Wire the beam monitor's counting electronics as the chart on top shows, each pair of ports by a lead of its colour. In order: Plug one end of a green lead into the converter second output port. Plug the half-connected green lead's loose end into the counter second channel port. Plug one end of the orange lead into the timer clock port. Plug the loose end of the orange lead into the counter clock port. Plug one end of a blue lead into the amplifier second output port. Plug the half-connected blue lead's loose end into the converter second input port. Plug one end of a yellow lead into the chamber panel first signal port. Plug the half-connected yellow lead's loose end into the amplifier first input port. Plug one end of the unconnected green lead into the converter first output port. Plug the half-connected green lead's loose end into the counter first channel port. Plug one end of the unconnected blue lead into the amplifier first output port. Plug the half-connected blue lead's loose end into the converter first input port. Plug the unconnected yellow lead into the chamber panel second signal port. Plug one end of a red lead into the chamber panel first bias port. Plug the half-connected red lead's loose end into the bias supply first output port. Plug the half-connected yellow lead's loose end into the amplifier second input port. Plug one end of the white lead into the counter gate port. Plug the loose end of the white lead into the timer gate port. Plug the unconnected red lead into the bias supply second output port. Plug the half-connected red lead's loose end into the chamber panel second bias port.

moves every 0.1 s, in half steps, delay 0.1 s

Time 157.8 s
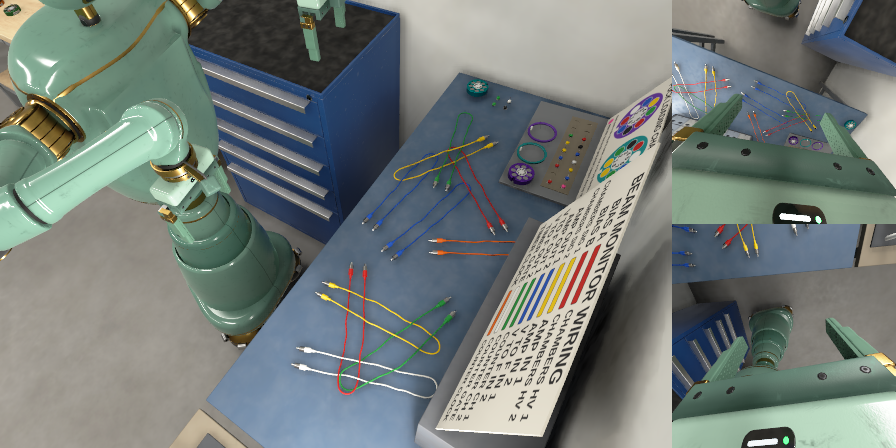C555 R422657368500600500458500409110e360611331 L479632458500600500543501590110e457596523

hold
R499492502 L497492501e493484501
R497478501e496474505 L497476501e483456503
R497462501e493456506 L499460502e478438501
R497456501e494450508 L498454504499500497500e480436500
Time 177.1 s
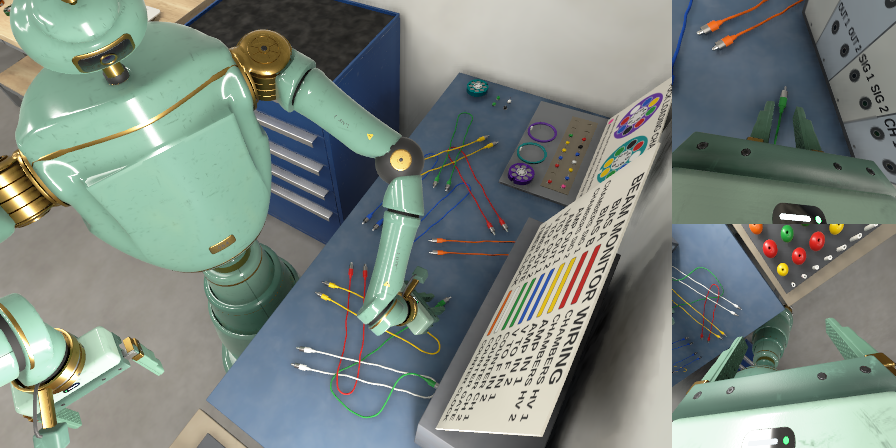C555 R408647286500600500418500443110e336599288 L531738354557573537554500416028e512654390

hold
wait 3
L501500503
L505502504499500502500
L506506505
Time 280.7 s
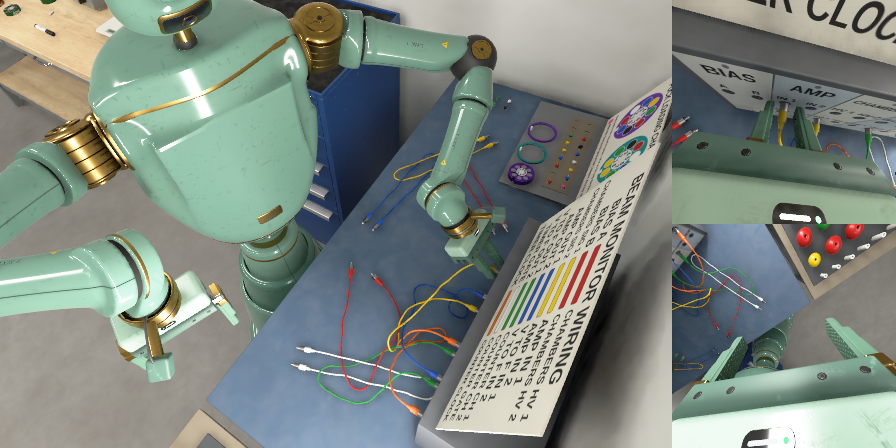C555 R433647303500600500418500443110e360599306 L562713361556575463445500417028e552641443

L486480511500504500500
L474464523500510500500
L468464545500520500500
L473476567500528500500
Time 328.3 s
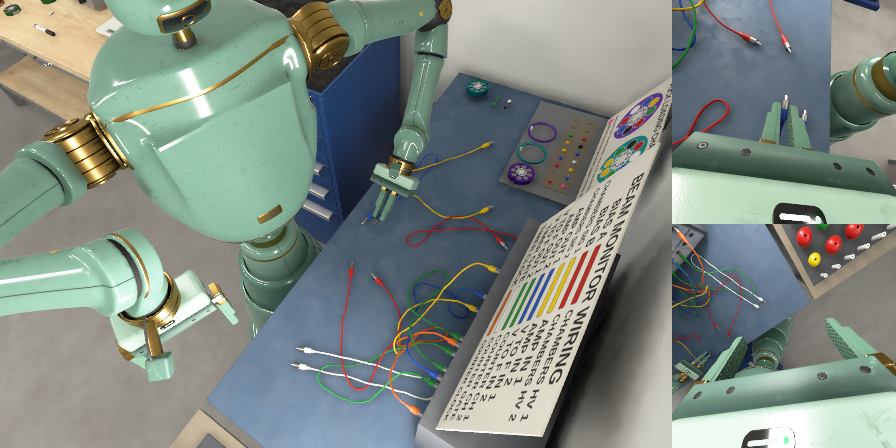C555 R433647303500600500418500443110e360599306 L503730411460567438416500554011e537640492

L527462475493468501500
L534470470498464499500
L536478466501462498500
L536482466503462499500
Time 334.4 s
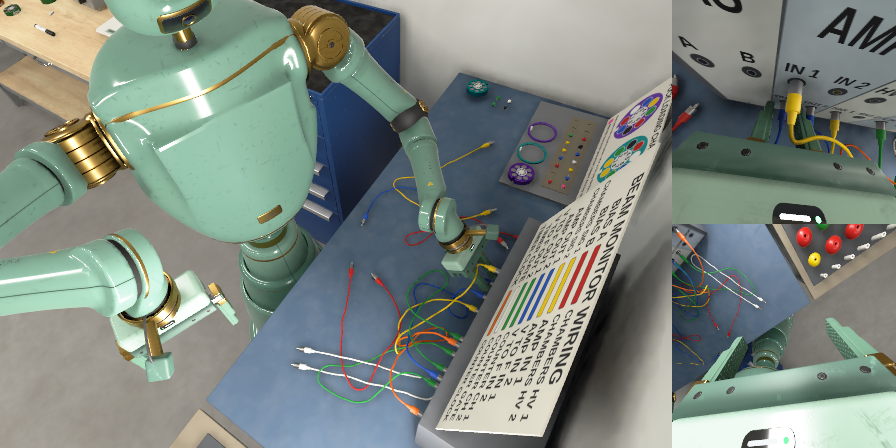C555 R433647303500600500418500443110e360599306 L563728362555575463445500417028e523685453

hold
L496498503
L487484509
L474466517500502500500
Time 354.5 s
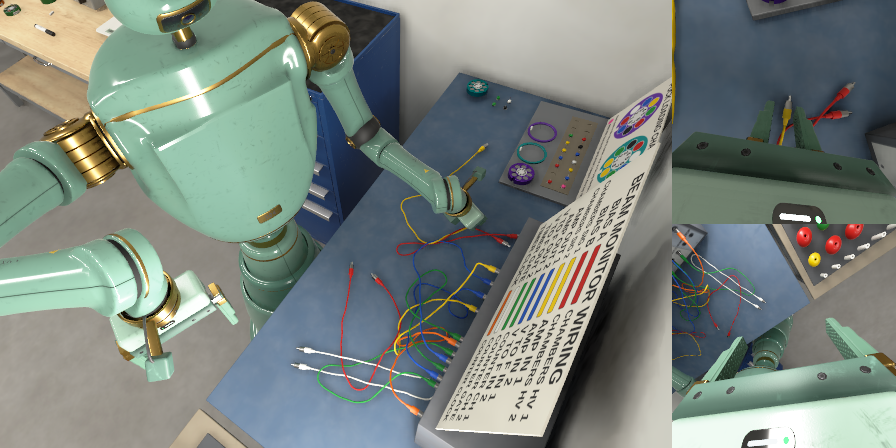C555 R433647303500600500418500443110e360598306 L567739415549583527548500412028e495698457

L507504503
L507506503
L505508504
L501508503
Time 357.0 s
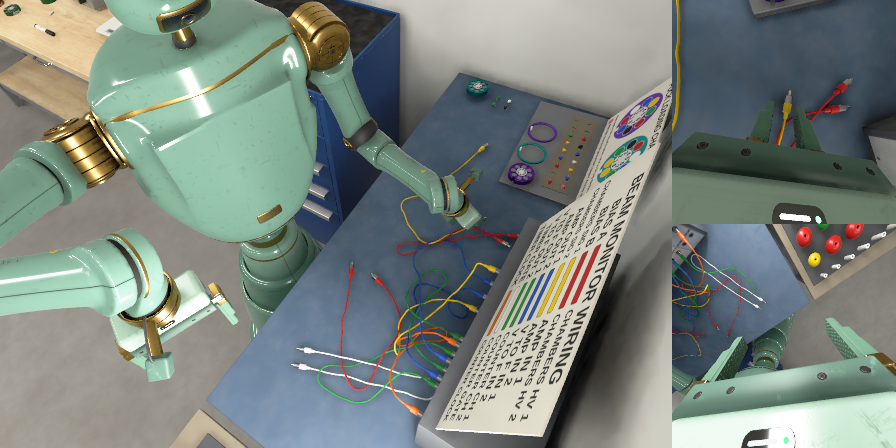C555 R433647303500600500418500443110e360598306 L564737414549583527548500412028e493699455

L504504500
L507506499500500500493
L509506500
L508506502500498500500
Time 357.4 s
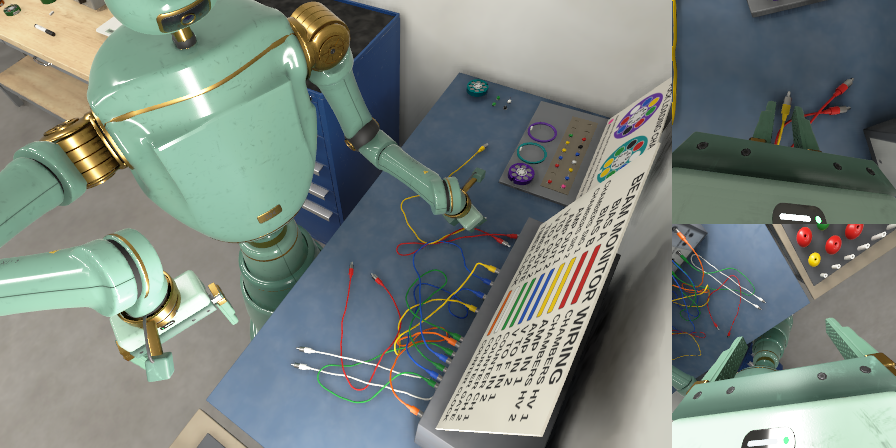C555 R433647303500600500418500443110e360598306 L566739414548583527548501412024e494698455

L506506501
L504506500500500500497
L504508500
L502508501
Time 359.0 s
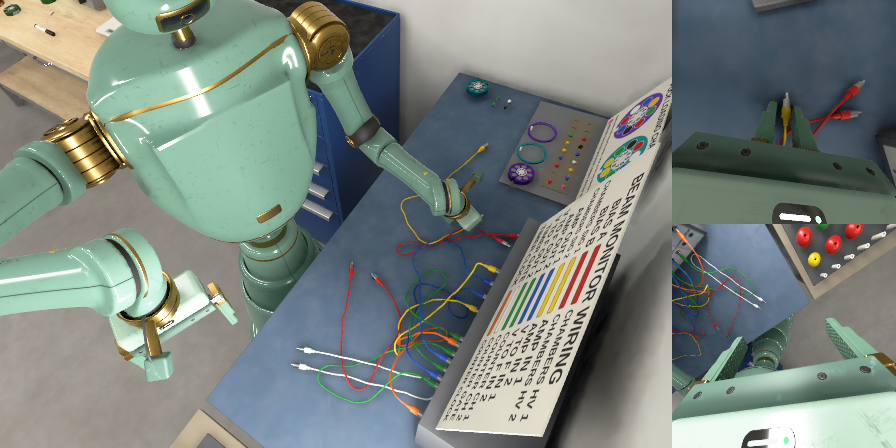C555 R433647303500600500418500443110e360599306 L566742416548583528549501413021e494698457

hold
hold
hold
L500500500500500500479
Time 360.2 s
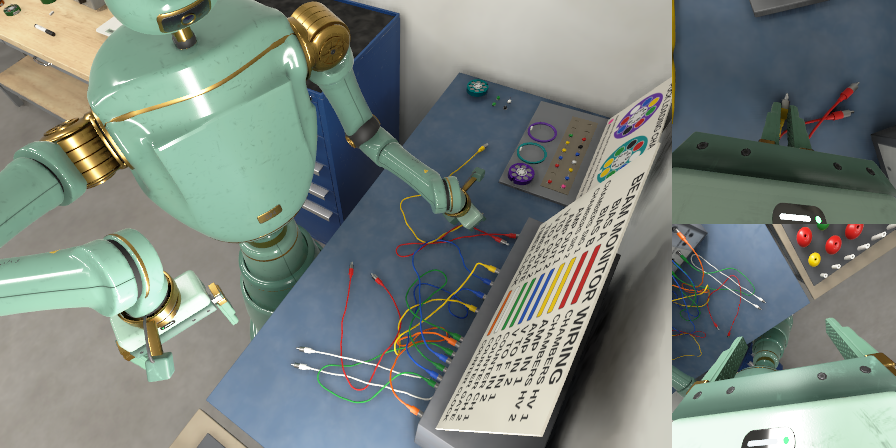C555 R433647303500600500418500443110e360599306 L566739416549583527548501412011e494698457

L488426468500518500500
L481424447500524500500
L477428432500528500500
L471432425500532500500
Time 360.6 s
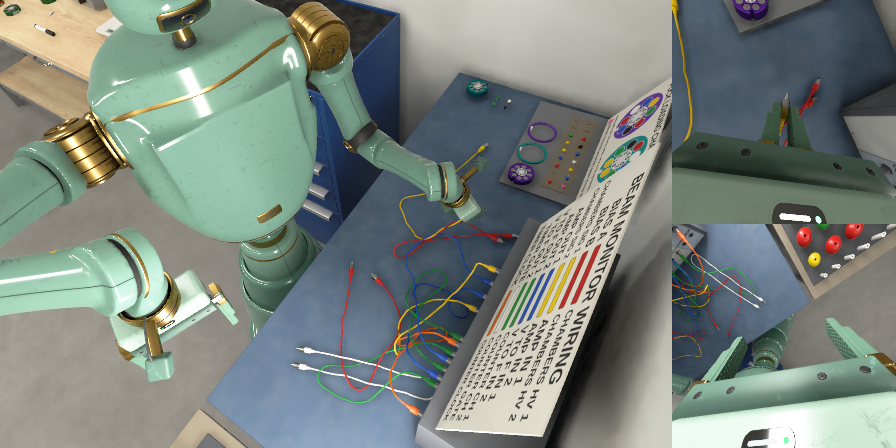C555 R433647303500600500418500443110e360598306 L562721405553583517531500405011e493699451

L470434422500532500500
L468440417500532500500
L467448414498534499500
L466462413498536499500
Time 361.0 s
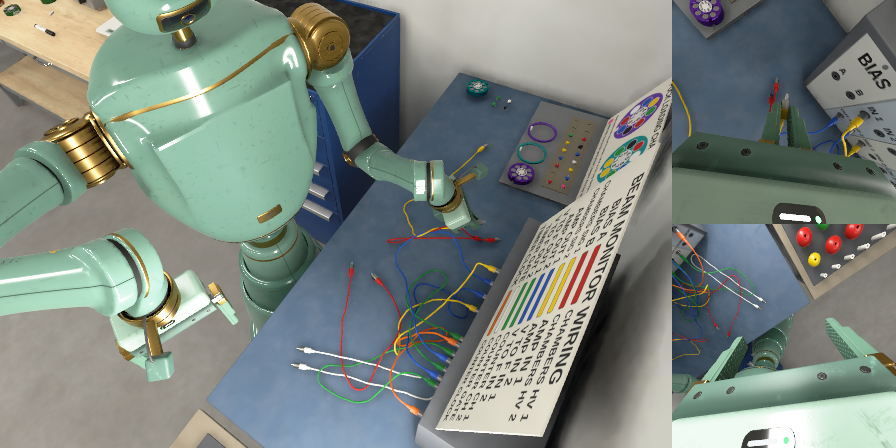C555 R433647303500600500418500443110e360598306 L555709387556583504506501400011e493699439

L465476415498536499500
L465492415499536502500
L465504415499538502500
L465518415498536499500
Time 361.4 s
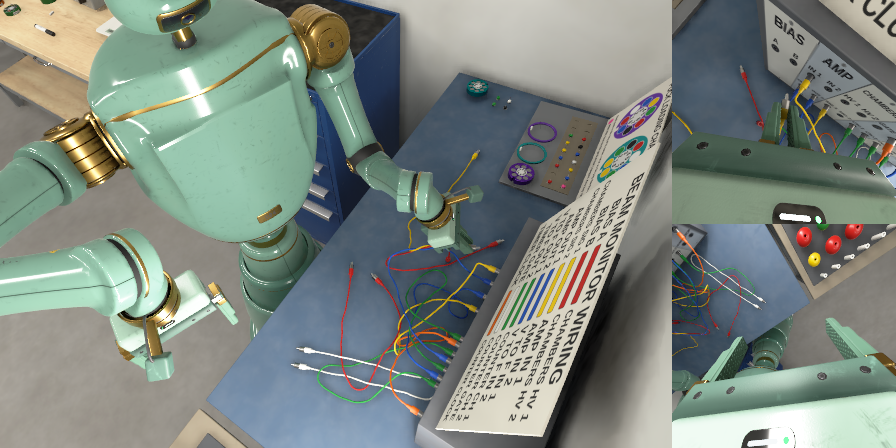C555 R433647303500600500418500443110e360598306 L548706368554583489479501402011e496697433

L465530415497536501500
L468540418497536501500
L469546424497536501500
L481556438497528501500
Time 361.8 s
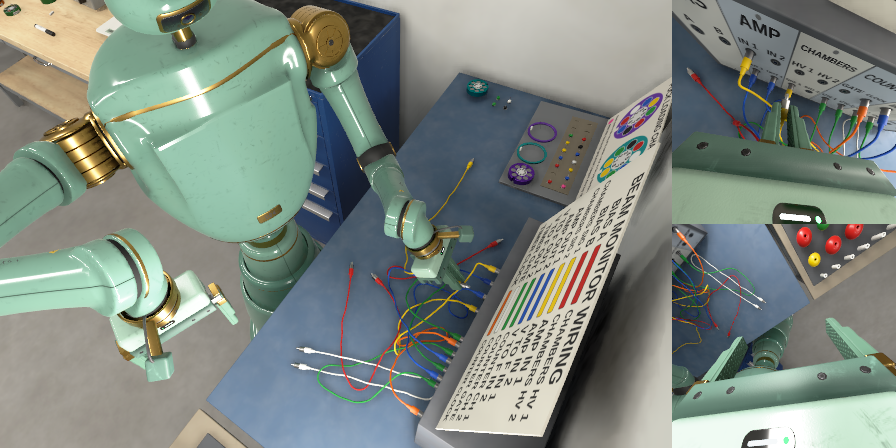C555 R433647303500600500418500443110e360598306 L541714350550583475454501411011e504694430

L494562457497520501500
L505564476497512501500
L510560489499508502500
L508540497
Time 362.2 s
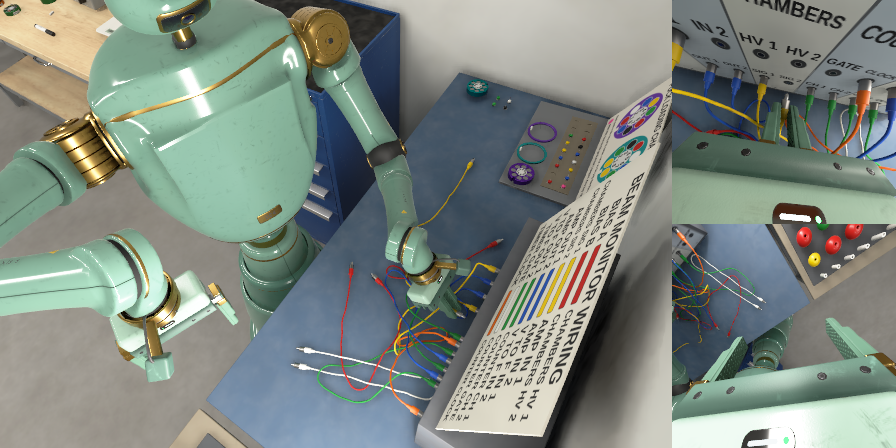C555 R433647303500600500418500443110e360598306 L541727343546583470445500417011e509692431

L504518500
hold
hold
L501500503
hold
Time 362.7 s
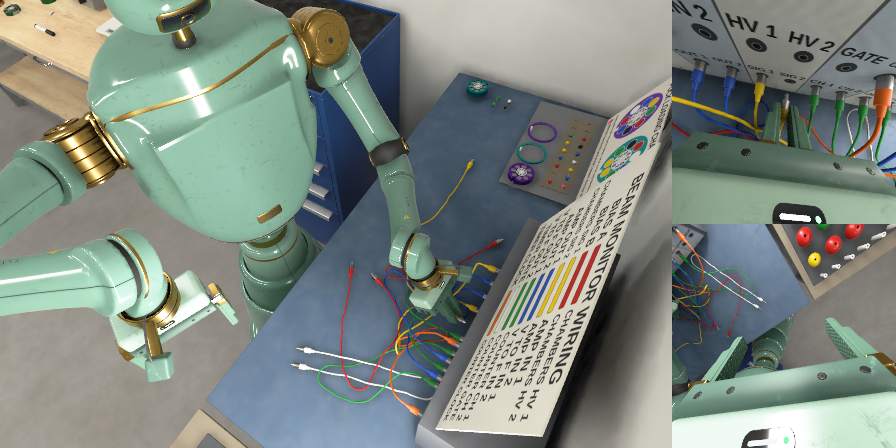C555 R433647303500600500418500443110e360598306 L542730343546583469444500417011e509692431

hold
hold
hold
hold
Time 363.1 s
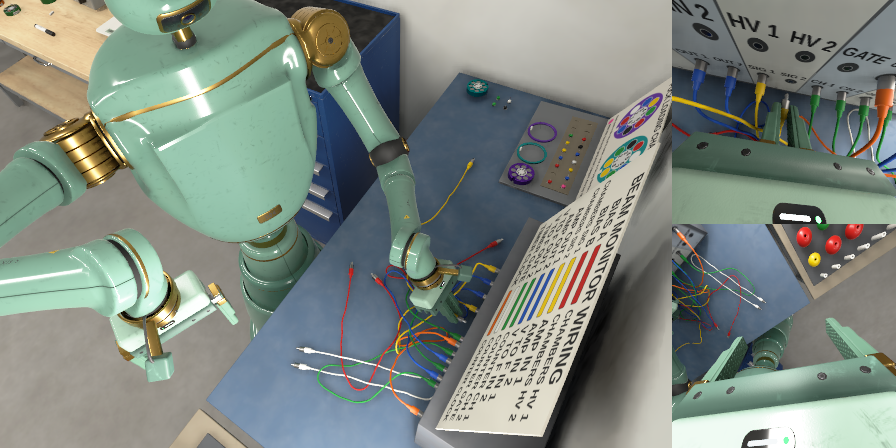C555 R433647303500600500418500443110e360598306 L542730343546583469444500417011e509692431

L501498498
L508496493
L518494486500498500500
L518496486
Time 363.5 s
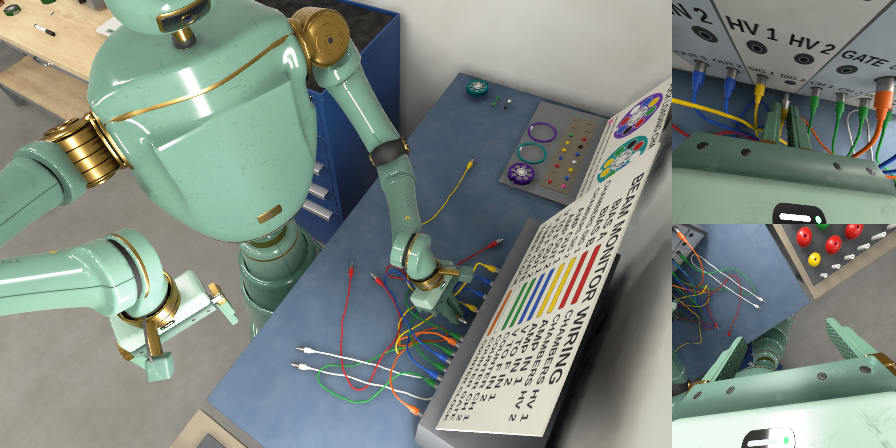C555 R433647303500600500418500443110e360598306 L543729342546583469445500417011e510691429

L513498491
L512498493
L514498493
L515498492499500497500
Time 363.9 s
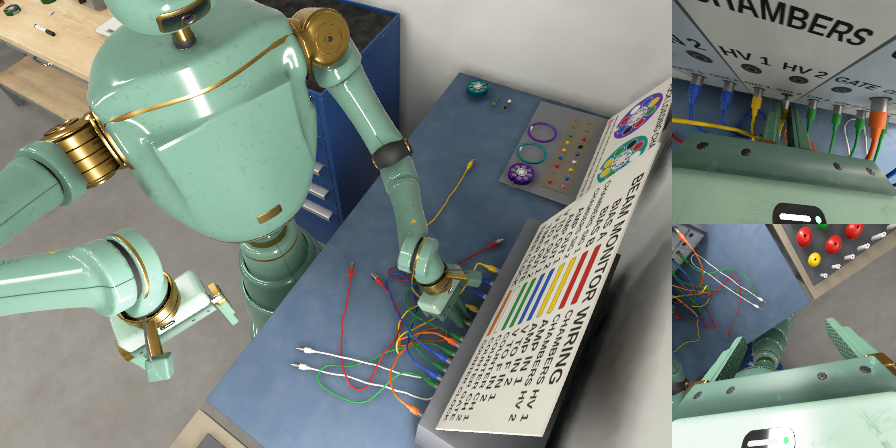C555 R433647304500600500418500443110e360598306 L546729340546584470445500416011e511690427

L518498491
L518498491
L514500493
hold
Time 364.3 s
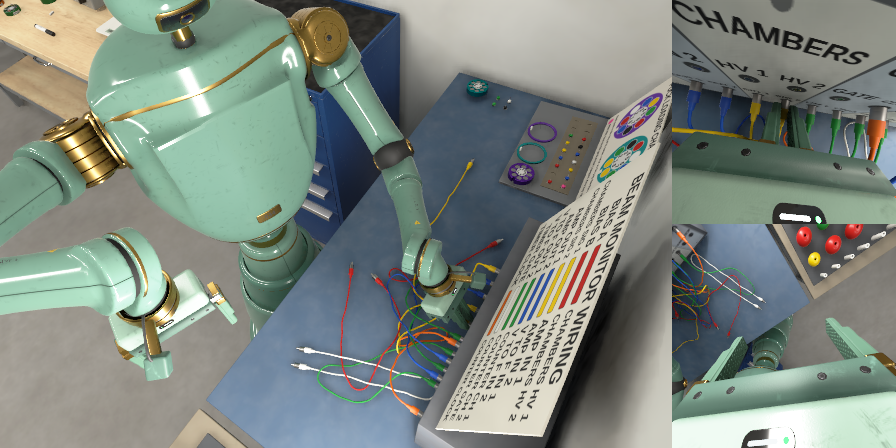C555 R432647304500600500418500443110e360598306 L547729339545584470445500417011e512689426

hold
hold
hold
L506500496
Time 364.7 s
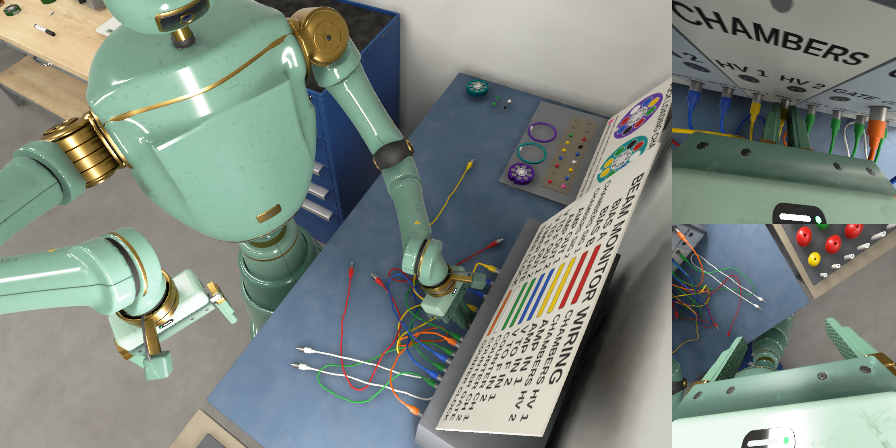C555 R432647304500600500418500443110e360598306 L547729339545584470445500416011e512689426

L502500501499498497517
L500500500
L497500501498500499500
hold
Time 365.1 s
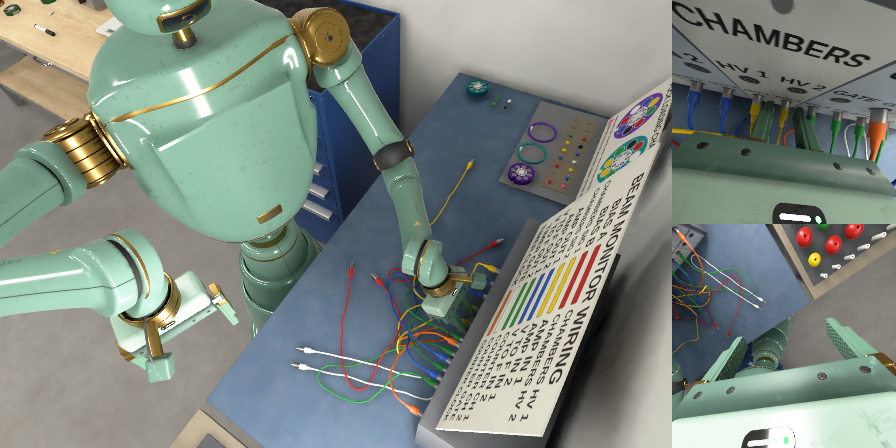C555 R433647303500600500418500443110e361598306 L547729339546583470446500416028e512690426

L496494503
L489478508500498500500
L480458515500494500500
L467440522500490500500
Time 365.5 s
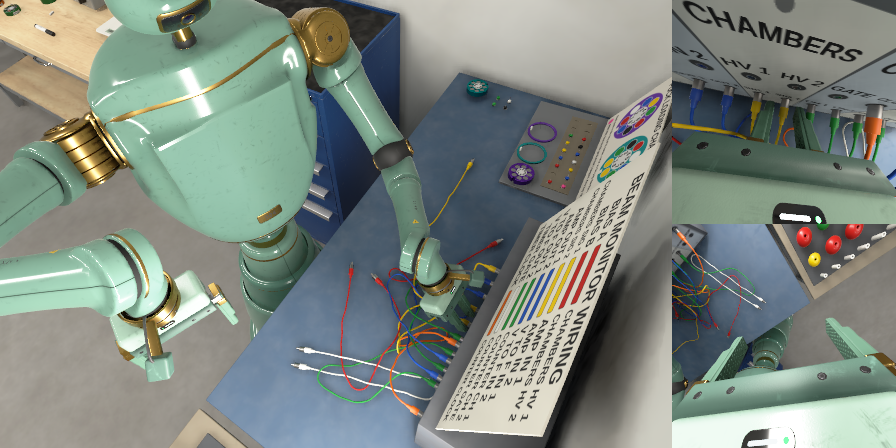C555 R433647303500600500418500443110e360598306 L546726340547583470447500415028e510691427

L462430529500486500500
L465426532502476501500
L470430535502468501500
L477438535502464501500
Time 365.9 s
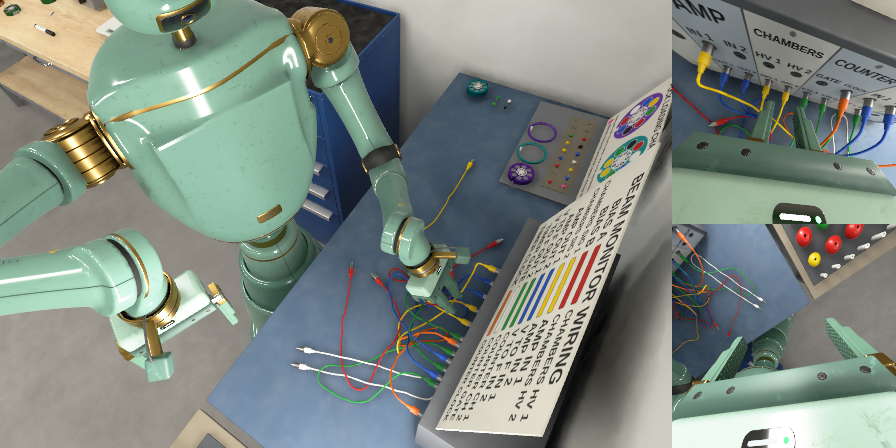C555 R433647304500600500418500443110e360598306 L539713345549583475456499410028e503693426

L484450534502464501500
L490472522502476501500e476496476
Le529492498
Le557488509
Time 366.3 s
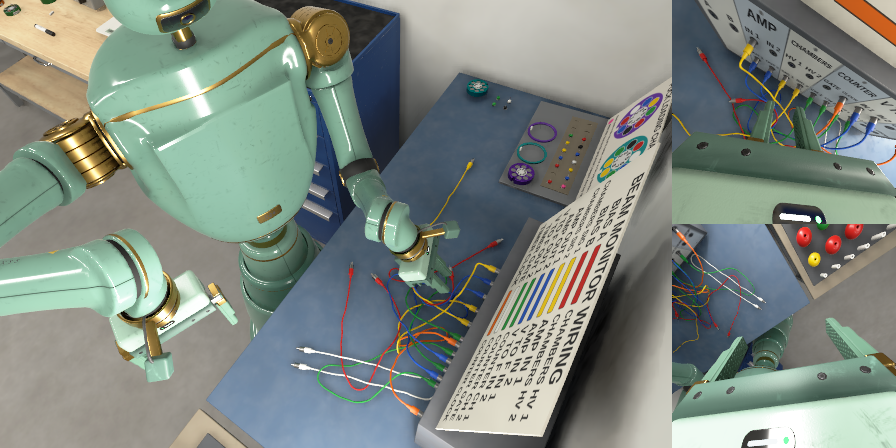C555 R433647303500600500418500443110e360598306 L535703352553584487477499403028e495694420

L503500504502498501500e563484512
L501500503e566480511
Le568476510
Le568470510
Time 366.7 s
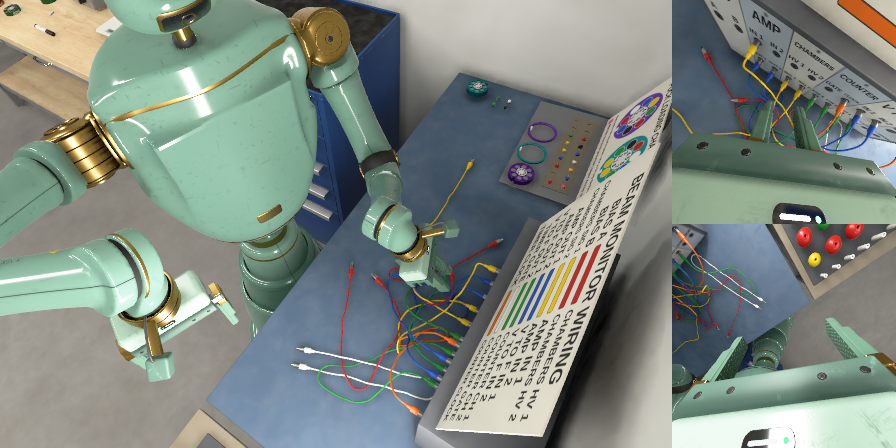C555 R433647303500600500418500443110e360599306 L535703352553584488478500402028e509690422

L501500503e571462509
Le573456505
Le572448501
L500500500e572438498
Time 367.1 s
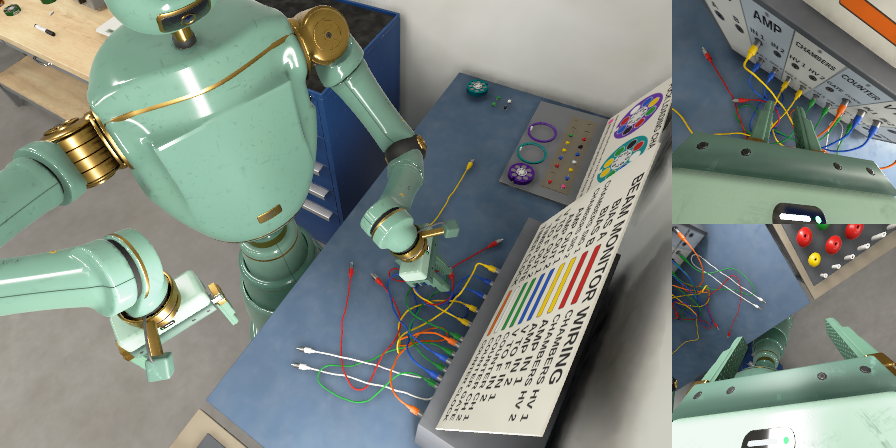C555 R433647303500600500418500443110e360599306 L535703352554584488478500402028e524680424

L502500501e566432496
Le560430490
L502498501e554426488
L502498501500500500500e547424485
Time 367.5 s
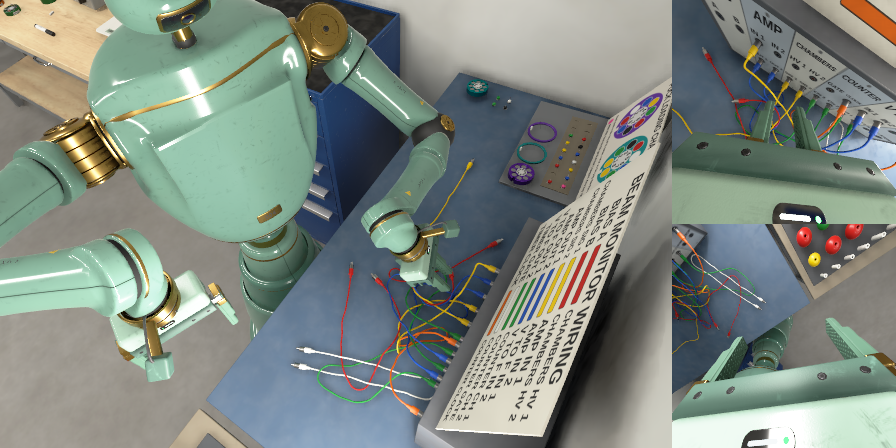C555 R433647303500600500418500443110e360599306 L535703352553584488478500402028e537666422

Le539422483
L500498500e532424480
L502496501501500503472e525424479
L497484512501488503500e516434479
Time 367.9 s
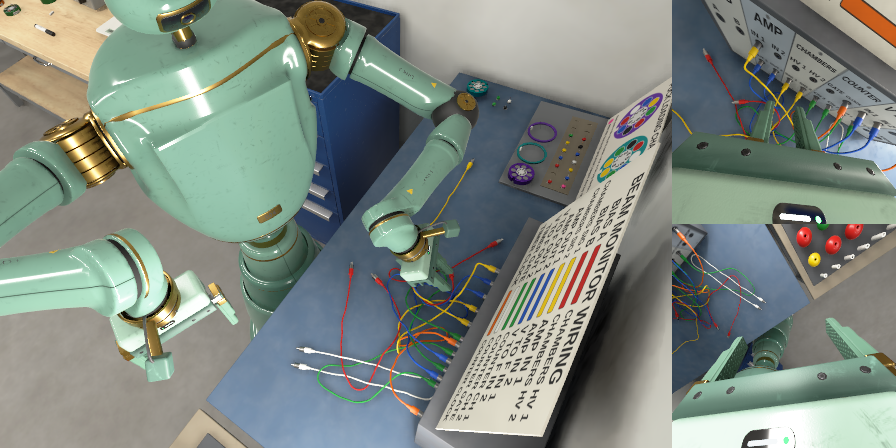C555 R433647303500600500418500443110e360599306 L535703352554584488478500402028e544649418

L491468524501472503500e510442478
L487462532501464503500
L490464531501460503500
L494470528501460503500
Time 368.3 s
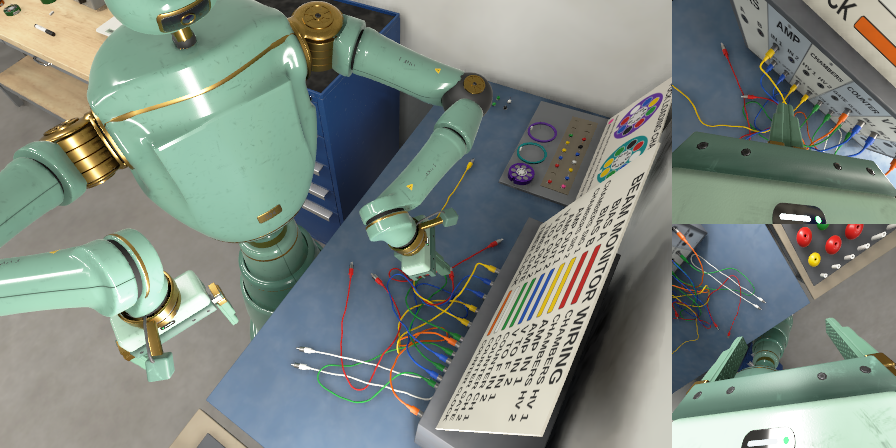C555 R433647303500600500418500443110e360598306 L533697357553585499498500400000e546638414

L494478526501462503500
L498486523499462502500
L501492521499462502500
L504500520501462503500
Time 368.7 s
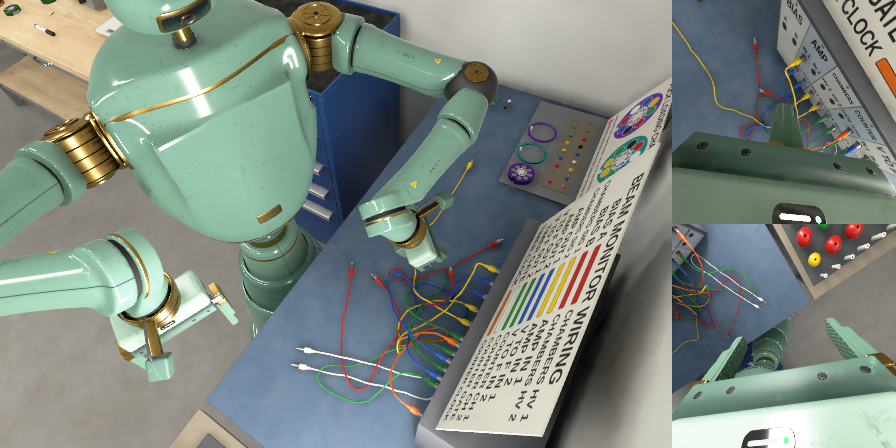C555 R433647303500600500418500443110e360598306 L533693362550585513527499404000e546631412

L506506516501462503500
L511514514499462502500
L512520512499462502500
L515526511499462502500
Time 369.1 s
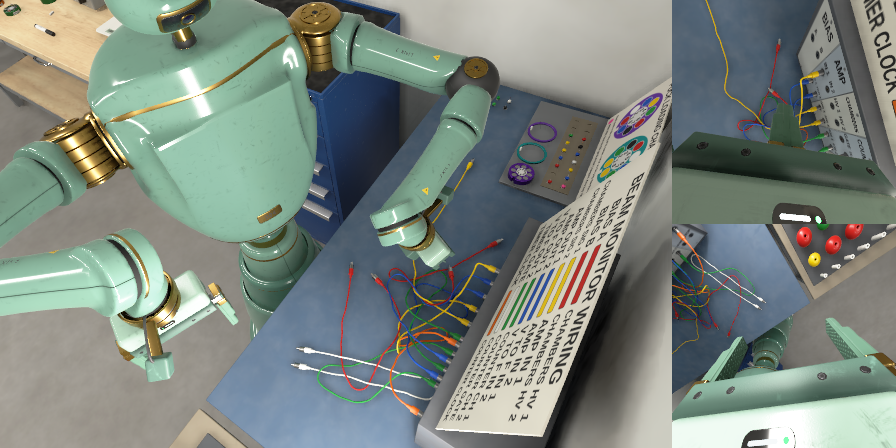C555 R433647303500600500418500443110e360598306 L534695366543586527553500415000e546630411

L517530510499462502500
L518534508497464501500
L518538508498464499500
L518550508498464499500e496536505
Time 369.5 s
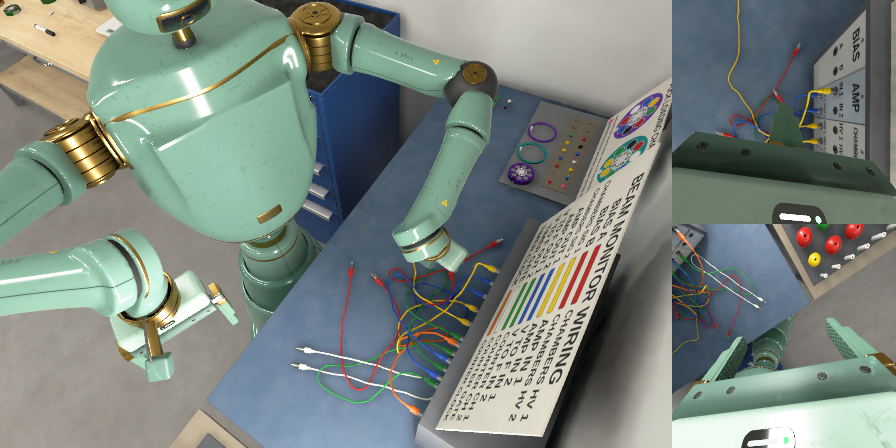C555 R433647303500600500418500443110e360598306 L538703367532587537575500434000e545633410

L518560508497466501500e494548508
L514568509497474501500e490550507
L508576511497482501500
L505578509498492499500
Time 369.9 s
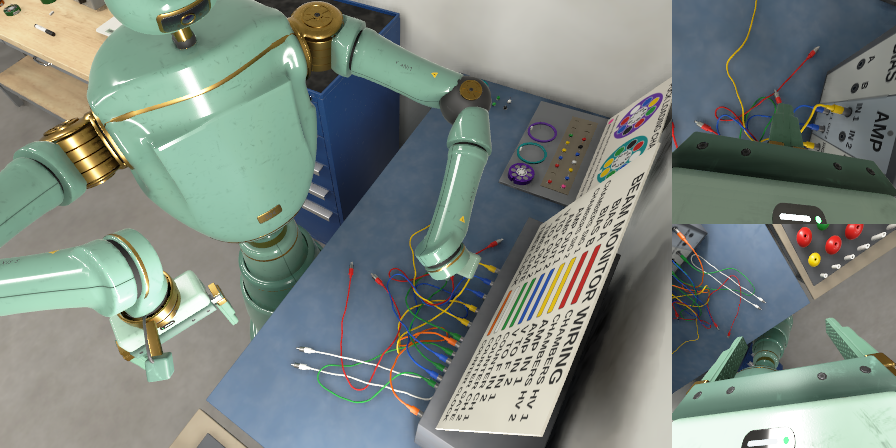C555 R433647303500600500418500443110e360598306 L542716369522587543588500453000e543644411

L502578505498496499500
L502574505
L499566506498500499532
L500544504498500499500
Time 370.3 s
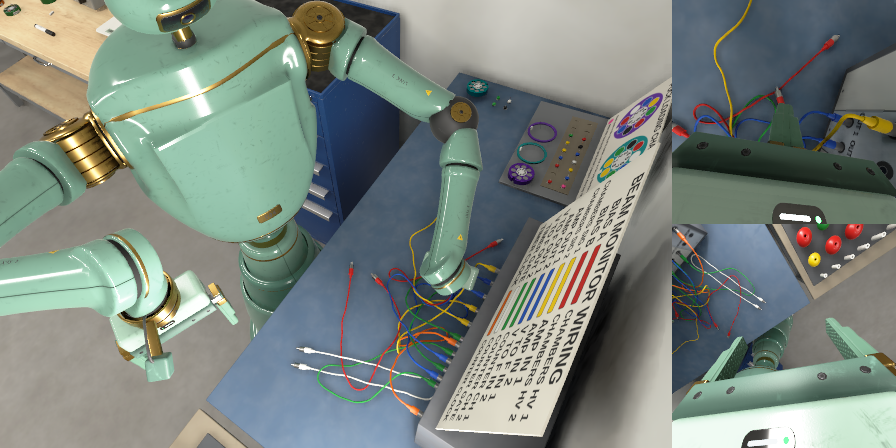C555 R433647303500600500418500443110e360598306 L542733371521587544590500457000e538654410

L500518500
L500504500
hold
hold
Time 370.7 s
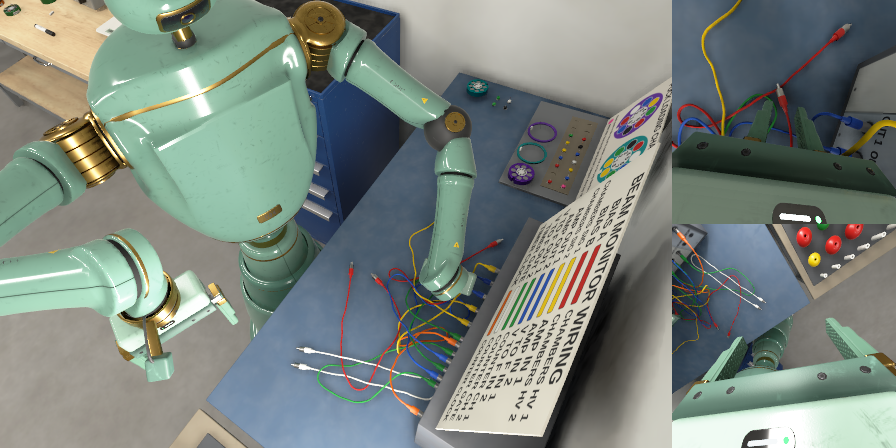C555 R433647303500600500418500443110e360598306 L542737371521587544590500457032e537655410

hold
hold
hold
hold
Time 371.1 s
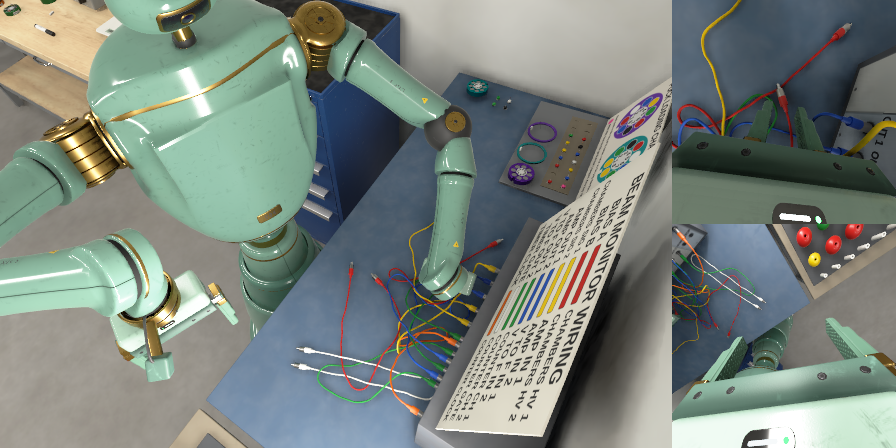C555 R433647303500600500418500443110e360598306 L542737371521588544590500457032e537655410

hold
L503504508
L506508516499500502500
L506510520
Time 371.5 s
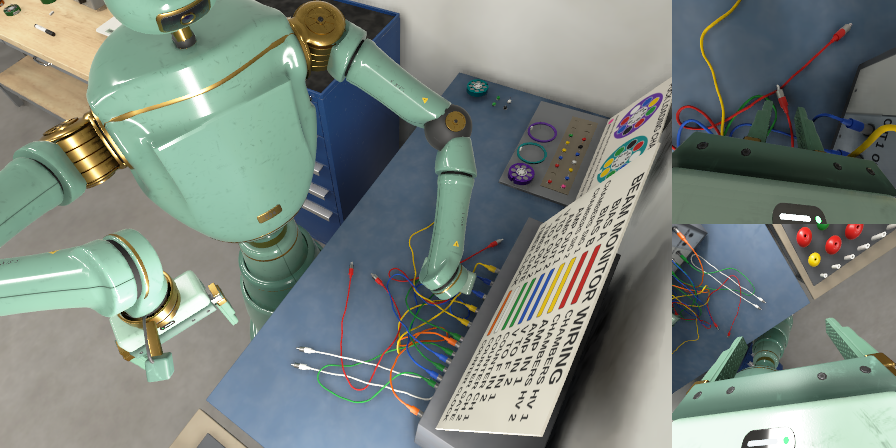C555 R433647303500600500418500443110e360598306 L543738373521588543590500457032e538656412

L507508519497502501500
L505510513
L503512508
L502510505
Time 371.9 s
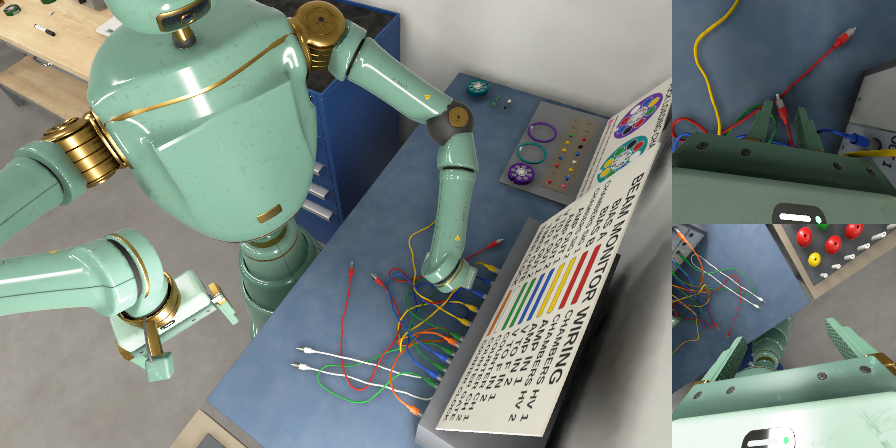C555 R433647303500600500418500443110e360598306 L544741376521588542590500456032e539657414

L501506503
L500504500
hold
hold
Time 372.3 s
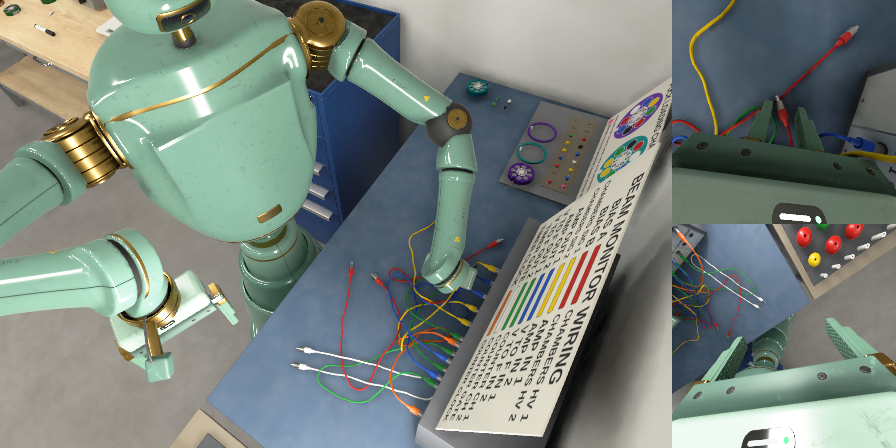C555 R433647303500600500418500443110e360598306 L544742376521588542590500456032e539657414

L499498502500500500468
hold
hold
hold
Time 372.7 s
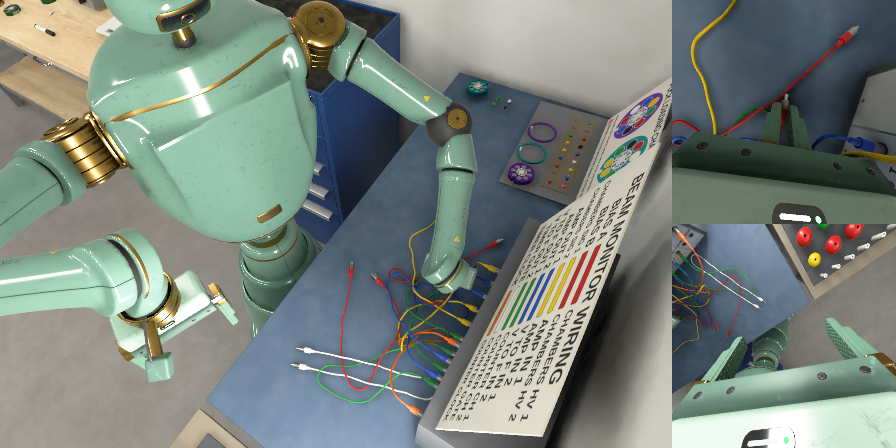C555 R433647303500600500418500443110e360598306 L544742376521588542590500456011e539657414

hold
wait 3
L499484502
L499470506499502502500
L501472522499508502500
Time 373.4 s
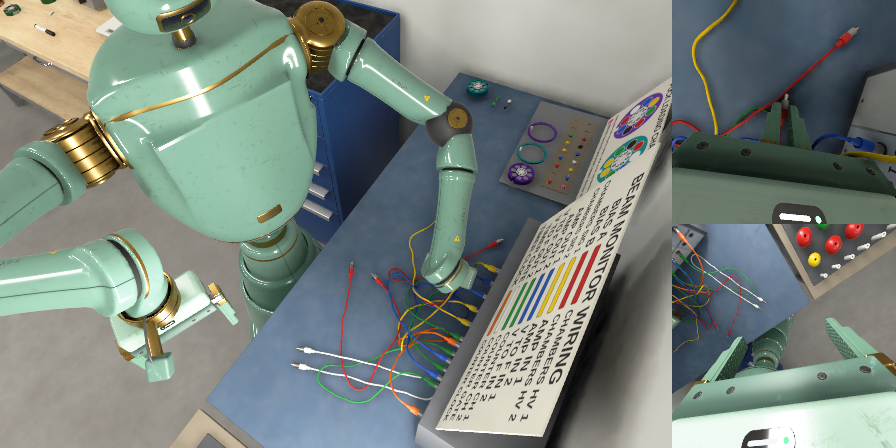C555 R433647303500600500418500443110e360598306 L544739376521588542590500456011e540655416

L500484542502516501500
L500492555502520501500
L500498562500522500500
L501500564500524500500
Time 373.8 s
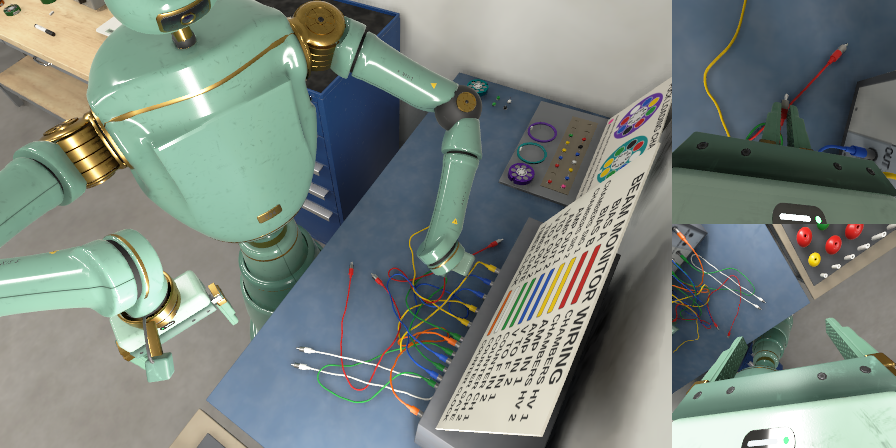C555 R433647303500600500418500443110e360598306 L544736385526588539584500445011e546653426

L502502561502524501500
L500508551502520501500
L500512538500514500500
L500518520500508500500
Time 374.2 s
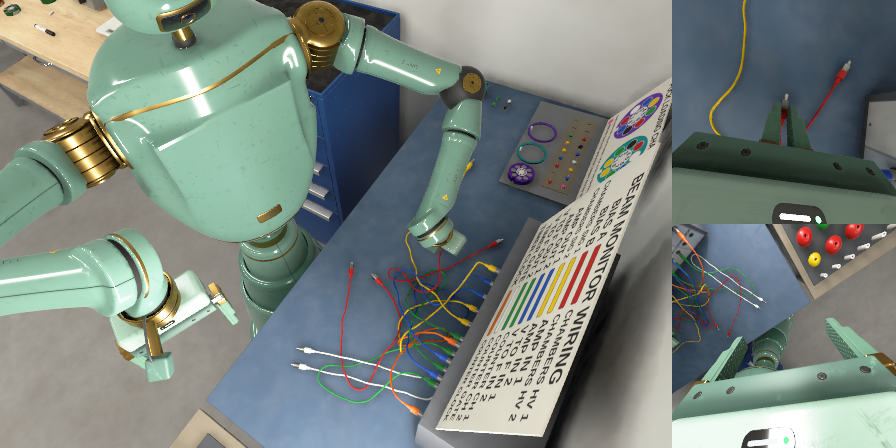C555 R433647303500600500418500443110e360598306 L544737397532588534574500432011e548652437

L498524508
L499520502
L500510500500500500514
L500504500500500500511
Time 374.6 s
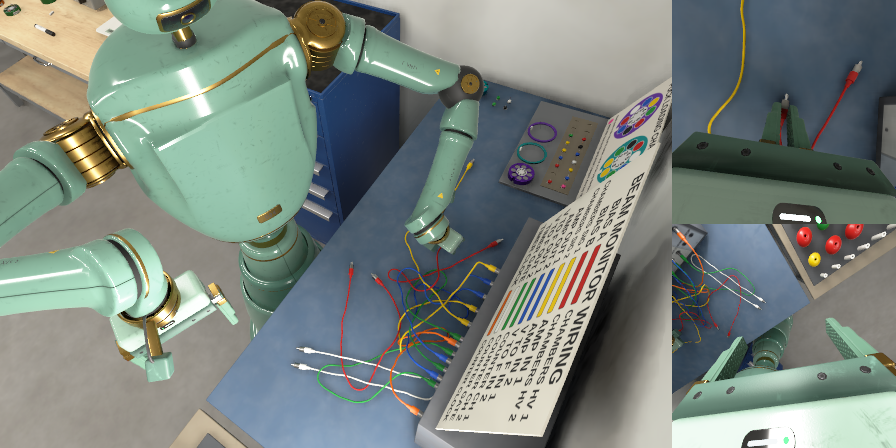C555 R433647303500600500418500443110e360598306 L544741399532588534572500431011e547654437

hold
hold
hold
hold
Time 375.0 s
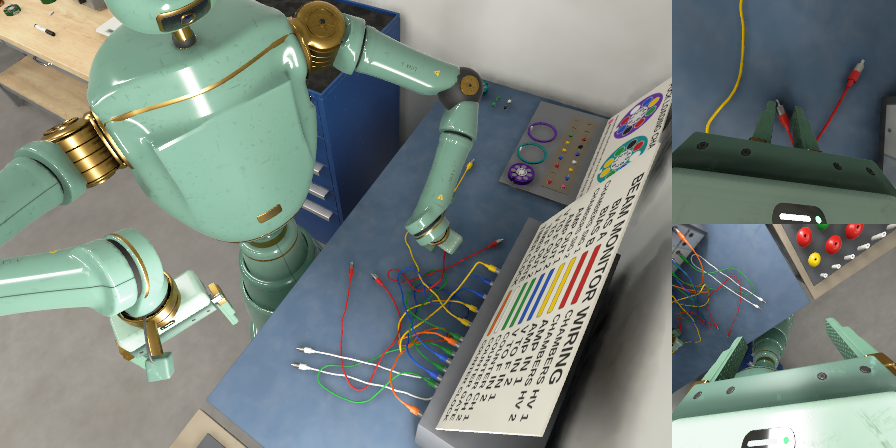C555 R433647303500600500418500443110e360598306 L544742399532588534572500431023e547654436

hold
hold
L498500499
L495500496
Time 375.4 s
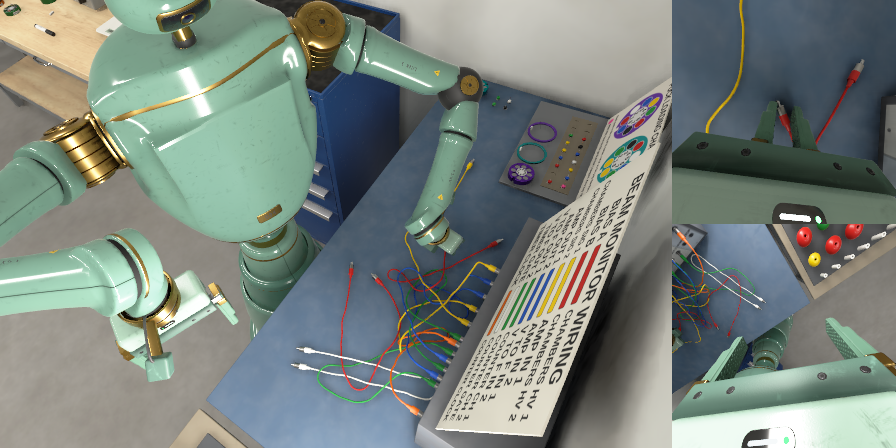C555 R433647303500600500418500443110e360598306 L544742399532588534572500431022e547654436

L494500495
L492500494
L494502495
L497506496
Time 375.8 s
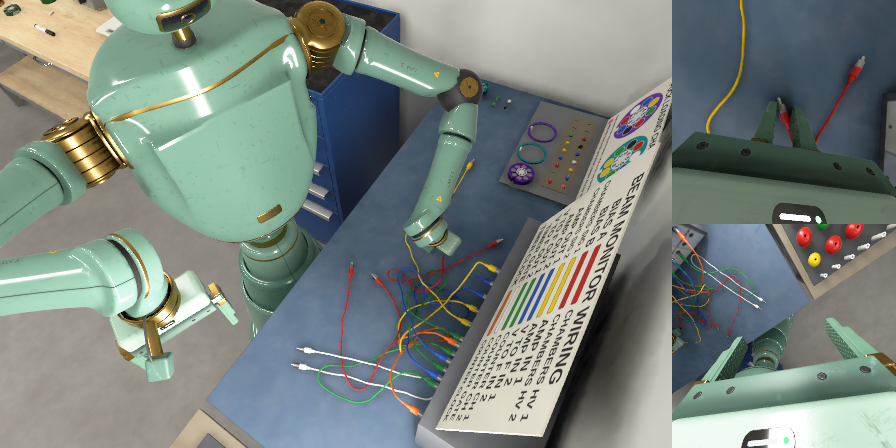C555 R433647303500600500418500443110e360598306 L543742397532588534572500431022e546655435

L498508499
L500508500
L500500500
hold
